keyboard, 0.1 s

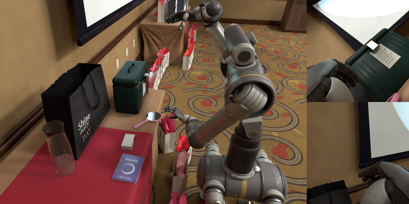R 105 284 1168, -71 61 -35, -59 -25 77, 81, tips 13 -10 103, 18 89 104, 3 90 105, -11 90 102, -24 88 86. L 105 879 1218, -82 43 37, 33 89 -31, 49, tips 12 -9 104, 17 -70 105, 3 -70 105, -10 -70 102, -23 -72 92. Camera 1669, 0 54 84, 100 -1 0

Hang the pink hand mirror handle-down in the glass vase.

L> f10 i3 j1 x1
